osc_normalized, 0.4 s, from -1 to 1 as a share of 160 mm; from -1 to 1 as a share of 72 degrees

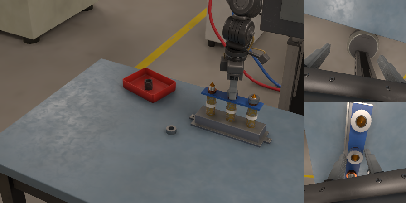R 547 -129 999, 0 0 -100, 95 32 0, 43. L 346 215 1117, 0 0 -100, 0 -100 0, 110. Base. Camera 1846 272 1851, -74 -39 -55, -46 89 -1

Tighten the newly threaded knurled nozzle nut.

[0.002, 0.000, -0.001, 0.000, -0.001, 0.521, 0.59, 0.000, 0.000, 0.000, 0.000, 0.000, 0.000, -1.00, 0.000, 0.000, 0.000]
